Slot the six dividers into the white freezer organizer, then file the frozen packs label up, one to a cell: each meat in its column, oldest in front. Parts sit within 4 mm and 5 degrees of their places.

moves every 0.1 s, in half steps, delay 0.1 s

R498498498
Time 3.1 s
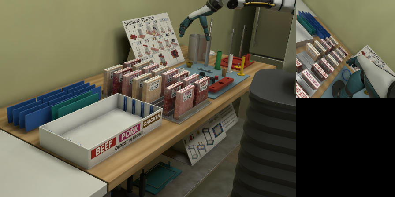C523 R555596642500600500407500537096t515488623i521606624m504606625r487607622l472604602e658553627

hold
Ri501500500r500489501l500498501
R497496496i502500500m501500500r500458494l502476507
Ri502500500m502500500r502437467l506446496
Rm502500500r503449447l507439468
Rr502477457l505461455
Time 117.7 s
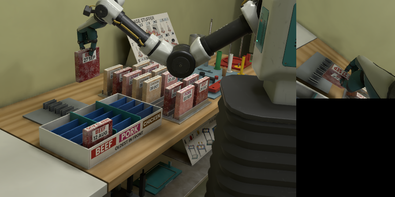C523 R447603575502600500418502558008t516530624i515562625m506545563r490543556l478542551e532594542

R456496395
R458498397
R464496408
R468496422
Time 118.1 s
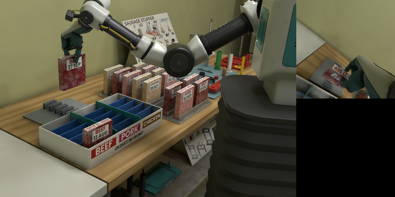C523 R438603556502600500418502557008t516530624i515562625m506545563r490543556l478542551e528590530

R477496445
R489496467
R498494484
R501494494
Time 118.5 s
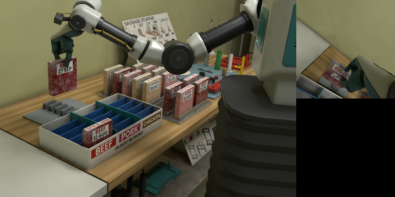C523 R434603546502600500418501558008t516530624i515562625m506545563r490543556l478542551e526585522

hold
hold
hold
hold
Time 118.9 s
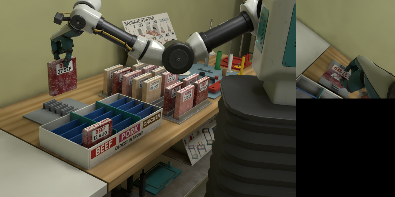C523 R434603546501600500418501558008t516530624i515562625m506545563r490543556l478542551e526585522

B497504500
B490512500
B483521500
Rt500513496 B477529500
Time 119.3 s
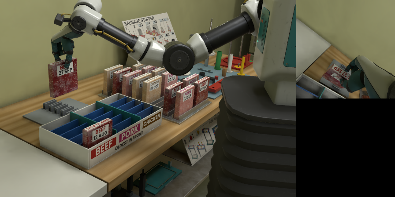C523 R436604543502600499418502558008t516530624i515562625m506545563r490543556l478542551e530586517

B473534499
B470538499
B468540499
B469539500
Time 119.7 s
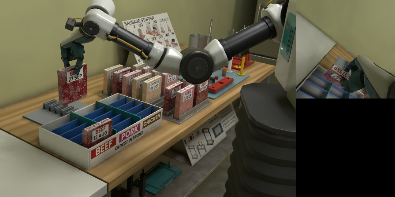C523 R449603524501600500418501558008t515531624i515562625m506545563r490543556l478542551e541585500

B471536500
B474532500
B480525499
B486518500
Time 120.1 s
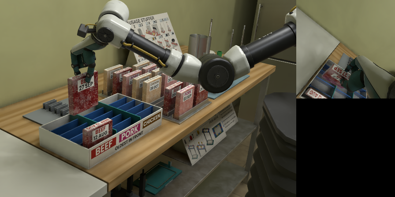C523 R459603509501600500418501558008t515531624i515562625m506545563r490543556l478542551e550585486

B493510500
hold
hold
hold
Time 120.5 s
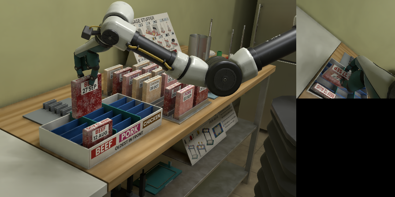C523 R459603507501600500418501558008t515531624i515562625m506545563r490543556l478542551e552585483

hold
hold
hold
hold
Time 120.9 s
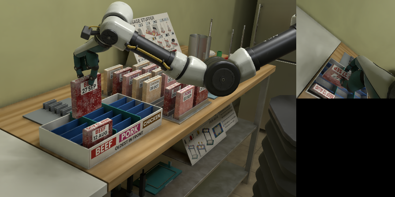C523 R460603507501600500418501558008t515531624i515562625m506545563r490543556l478542551e552585483

hold
hold
hold
R504512499
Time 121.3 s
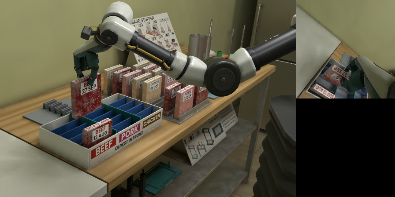C523 R460603508501600500418501558008t515531624i515562625m506545563r490543556l478542551e552585483

R506534499500500498500
R506566499
R504590499
R502604500
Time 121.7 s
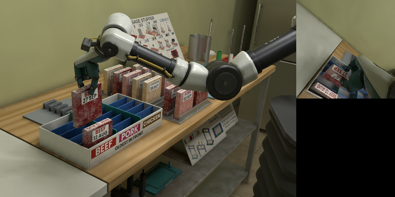C523 R460616508503600499418503558008t515531624i515562625m506545563r490543556l478542551e555590483

R502602500t502513497
R504584499
R504562497
R502536498
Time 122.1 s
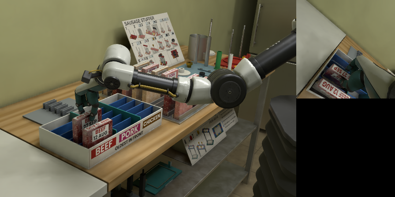C523 R460634508503600499418503558008t515530624i515562625m506545563r490543556l478542551e558594484

R502520498
hold
hold
R503496495
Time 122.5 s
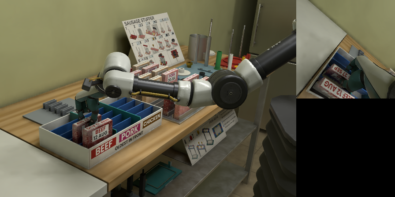C523 R460638508502600499418502558008t515530624i515562625m506545563r490543556l478542551e559595485

R503490495
hold
R502490498498500500500
hold
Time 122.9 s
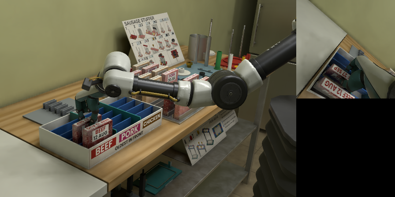C523 R460638508503600499418503558008t516530624i515562625m506545563r490543556l478542551e559595484

R502494500
R502500500500498498500
R502506498
R502504498500500500500
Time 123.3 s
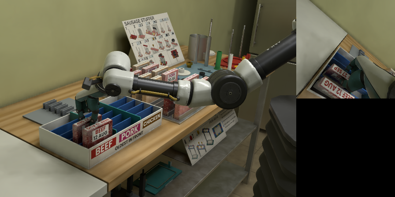C523 R460638508503600498418504557008t515530624i515562625m506545563r490543556l478542551e559595485

hold
hold
R501504496t501507498i501494498
R502506498t501500500i500499500
Rt500498500i500502500
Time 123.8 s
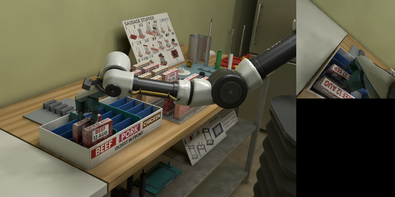C523 R460638508503600498418503557009t515530624i515562625m506545563r490543556l478542551e558595485

R504500497t500496500i500504500
R504482497t500494500i500507500m500500502r500499502l500499501
R502462498t500494500m500497504r500496503l501497503
R502444502t500497500m500498508r500499505l501498505
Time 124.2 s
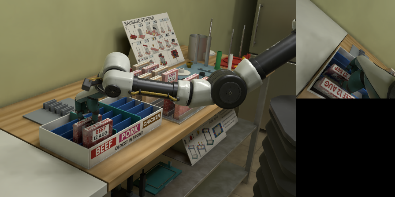C523 R460638508503600498418504557015t515526624i515566625m506545563r490543556l478541551e558595485

R503436510m500499507r500499504
R511450531m500501506r500501505l500500502
R521472556m500501504r500499505l500501503
R534492580500500500500
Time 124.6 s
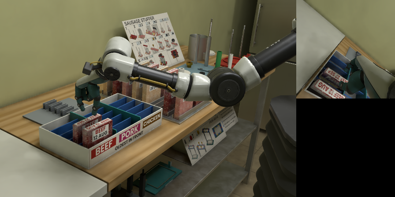C523 R461627513503600498418504557019t515523624i515570625m506543572r490541563l479539556e558595488

R539496595r500500502l500500503
R542500603r500500501
R542498603500500502500
R542498601
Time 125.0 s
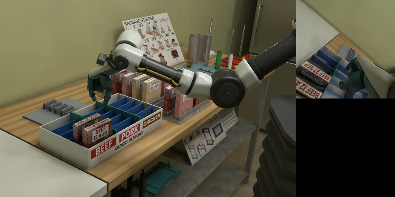C523 R469627533503600498418503557019t515523624i515570625m506543574r490540566l478539559e563601502

R542498601
R542498603502500500500
R542498603
R542500603
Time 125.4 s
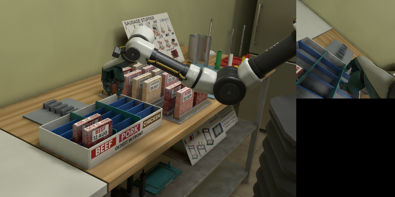C523 R477627552502600499418503557019t515523624i515570625m506543574r490540566l478539559e568603514

R542498601500500502500
R542498601
R542498601
R540498603502500502500
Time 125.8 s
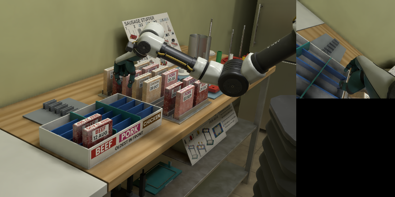C523 R487628577501600499418502557019t515523624i515570625m506543574r490540566l478539559e578600534

R542500601
R542500601
R542498601500502502500
R536496590
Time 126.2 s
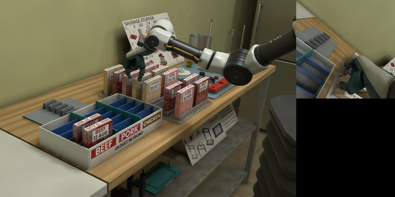C523 R495629599501600499418501557019t515523624i515570625m506543574r490540566l478539559e583594547

R531498574
R524496551
R517494530
R508496511
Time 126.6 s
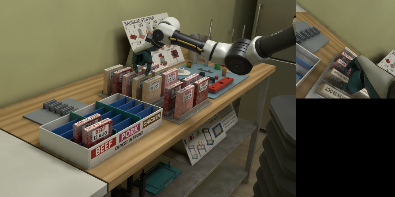C523 R501629614500600499418501558019t515523624i515570625m506543574r490540566l478539559e584589552

hold
hold
hold
R504522497t500505500i500496500
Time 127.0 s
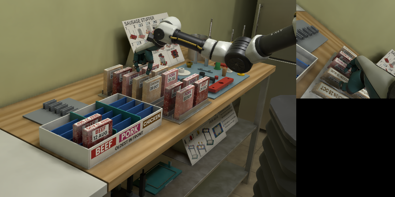C523 R501629615500600499418501558019t515523624i515570625m506543574r490540566l478539559e584589552

R504546497
R503542495502500500500t500505500i500496500
R501516496t500505500i500496500
R501502496t500504500i500496500
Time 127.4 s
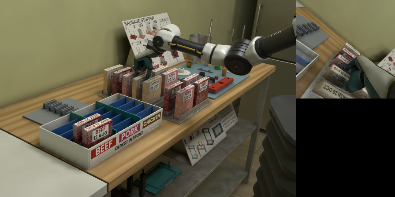C523 R501637615500600500418500558011t515529624i515566625m507543574r490540566l478539559e584590550

Rt500504500i500496500
Rt500501500i500499500
Rt500506498i500495498r500500499
Rt501511497i502489497m500500497r500500497l501500497
Rt501514496i502486496
R504492497i502487496m500500497r500500497
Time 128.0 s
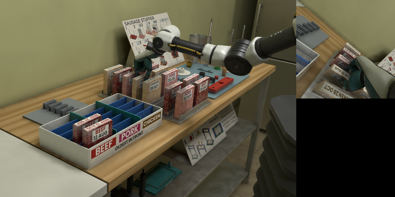C523 R501637615500600500418500558007t515531624i516563625m507543572r490540564l479539558e583591550

R504480497t501515496i502487496m500500497r500500497l501500498
R502460498m500500497l500500498
R502428498m500500497r500500497l500500498
R503402495m500500497r500500497l500500498
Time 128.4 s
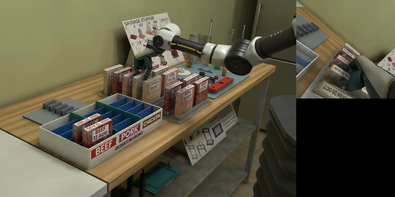C523 R501634615501600500418500558007t515531624i516563625m507544569r491540561l479539555e584590551

R504384497
R503382495m500500497r500501498l500501498
R504396485
R503418467
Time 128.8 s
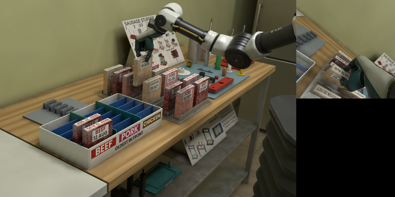C523 R501610615500600501418500558007t515531624i516563625m507544565r491540558l479540553e584584555

R507446440m500501498r499501499l500501499
R511470415
R513490397
R513496387t502514496r500501499l500501499
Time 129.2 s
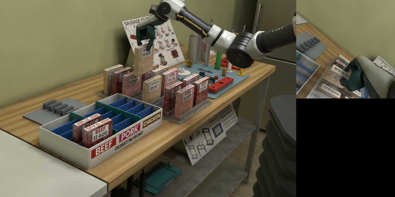C523 R502601601500600501418500558007t515531624i516563625m507545563r490541557l478541552e589589555

R513500383
R513500383
R511500385
R511500387
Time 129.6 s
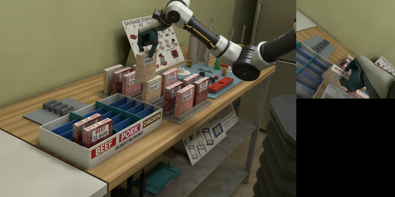C523 R505602577500600501418499558007t516531624i516563625m507545563r490542556l478542551e590599546

R510500395
R509500412
R507500436
R504498461
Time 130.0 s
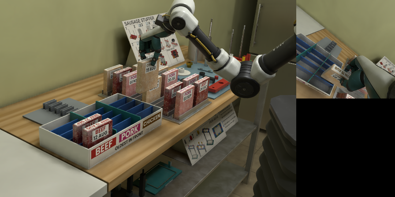C523 R506602559500600501418500558007t516531625i516563625m507545563r490542556l478542551e586606534

R503496481
hold
hold
R502512498
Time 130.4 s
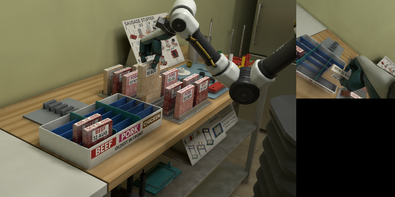C523 R507603554500600500418500558007t516531625i516563625m507545563r490542556l478542551e584608529

R503534495
R503566495500502500500
R504592497
R502604498
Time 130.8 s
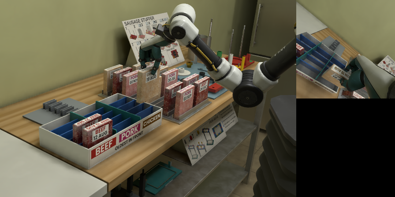C523 R507613554501600500419501558007t516531624i516563625m507545563r490542556l478542551e591613527

R502602498
R501582496
R503560495
R502536498
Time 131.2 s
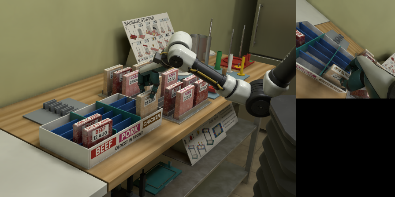C523 R507634554501600500419501558007t516531625i516563625m507545563r490542556l478542551e599617523

R502520498
R502506498
hold
hold
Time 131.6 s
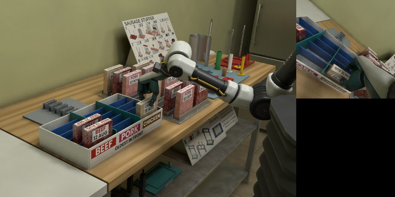C523 R507638554500600500419500558007t516531624i516563625m507545563r490542556l478542551e600618522

hold
R502494498
R502488498
R500488498
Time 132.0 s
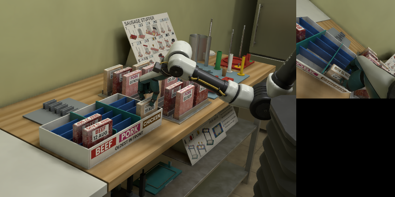C523 R507638554500600500419500558007t516531625i516563625m507545563r490542556l478542551e600618522

R500490498500500502500
R502494498502500502500
R502496498502498502500
R500500498
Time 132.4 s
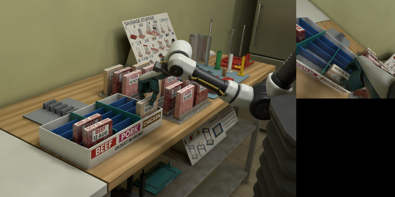C523 R507637554500600501418499558007t516531625i516563625m507545563r490542556l478542551e600618522

R502504500500500502500
R502504498
hold
R502500498
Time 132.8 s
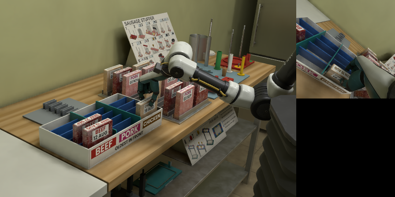C523 R507638554499600501419498558007t516531624i516563625m507545563r490542556l478542551e601618522

hold
R502502498t502511497i501490497r500501500
Rt500504499i500497499
R502504498t500499500i500501500r500499500
R500502500t500496500i500503500r500499500
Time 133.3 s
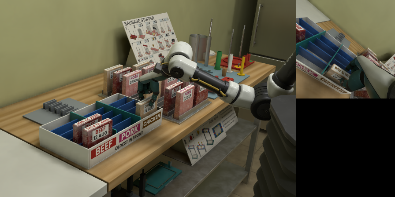C523 R507638554499600501418498558009t515531624i516565625m507545563r490543556l478542551e601618522

R500498500t500494500i500504500
R498480500t500492500i500507500m500499505r500499504l500498504
R498462498t500495500i500504500m500498507l500499503
R498444502m500499509r500499507l501498506
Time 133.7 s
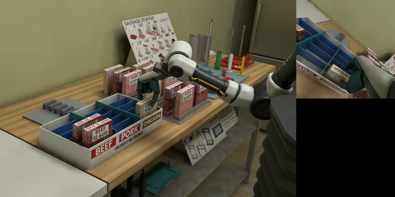C523 R506635555499600501419498558019t515523625i516571625m507543567r490541559l478541553e599617523

R500438512l500500503
R499454536m499501504r500500504l500500503
R499476561l500500502
R501492587r500500502
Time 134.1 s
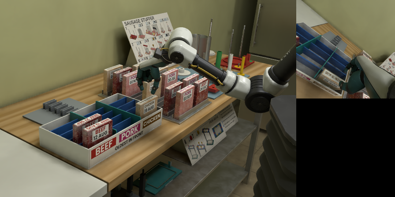C523 R506627562499600501418499558019t515523624i516571625m506543573r490541564l478540557e598613532

R501498601i499500500m500500501
R502500609500500500500l501500501
R502500609
R502500609500500500500l500499501
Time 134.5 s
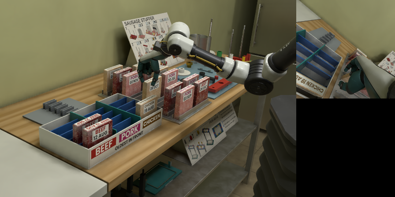C523 R506627585500600500418499558019t515523624i515571625m506543574r490540566l479540559e600603547

R502500609l500499501
R502500607
R502502609
R501502597500498500500
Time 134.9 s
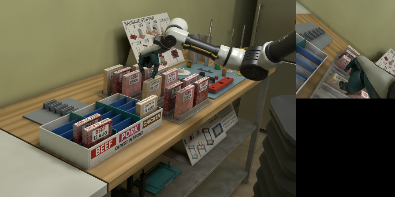C523 R507628608500600500418500558019t515523624i515571625m506543574r490540566l479539560e596593554

R502500581
R502498554
R501498530
R502496510
